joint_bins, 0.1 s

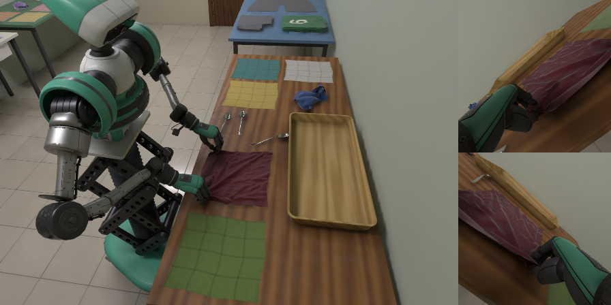R joints 11 60 -66 134 155 64 -97, 329 -133 800, 25 3 -97, 96 10 26, 0, tips 14 46 122, 21 55 125, 4 54 124, -13 51 122, -28 53 109. L joints -8 52 -45 134 155 60 -111, 328 132 802, 25 -2 -97, -96 10 -25, 0, tips 14 -48 121, 21 -58 125, 4 -55 124, -13 -53 122, -27 -55 109. Torso joints 295. Base. Camera 575 -858 1680, -14 74 -66, 99 15 -3

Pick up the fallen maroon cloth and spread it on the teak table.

129 128 129 128 131 128 127 18 128 124 129 128 131 129 128 130 128 128 129 128 128 129 128 129 128 128 128 131 129 126 20 128 133 129 128 126 128 128 127 128 128 127 128 128 127 128 128 128 128 128
